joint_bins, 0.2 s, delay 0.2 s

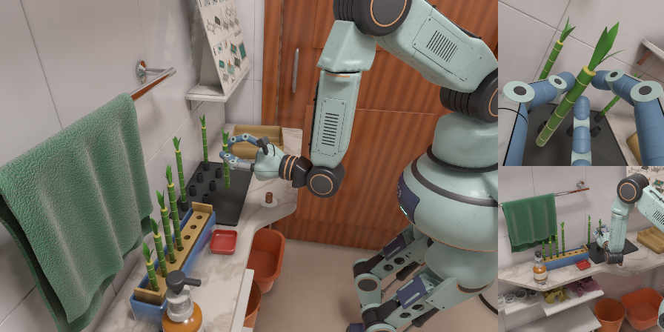R joints -24 48 124 44 -91 86, 553 73 211, 94 -34 0, -34 -94 1, 20, tips 0 -16 148, 16 10 147, -17 10 147. Torso joints 286. Base. Camera 420 768 594, 10 -85 -51, -99 -12 1

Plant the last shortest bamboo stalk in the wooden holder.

114 142 85 167 127 99 10 128 128 128 128 128 128 128 128 128 128 128 128 128
